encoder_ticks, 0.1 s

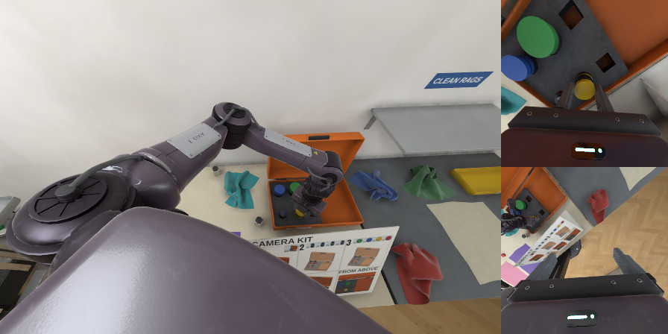R joints 3 146 16 108 -84 58 118, 379 -345 537, 0 0 -100, 0 -100 0, 110. L joints 76 9 -105 80 -71 -11 151, 438 -7 77, 0 0 -100, -18 -98 0, 39. Torso joints 834. Base. Head 32 54. Camera 118 36 735, 49 31 -81, 52 -85 0
2080,3706,2232,3273,1096,2708,3395,110,2915,2148,851,2960,1243,1928,3769,39,834,0,0,2048,2407,2666

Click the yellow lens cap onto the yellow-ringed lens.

2080,3706,2232,3273,1096,2708,3395,110,2915,2147,850,2955,1245,1929,3766,26,834,0,0,2048,2405,2666
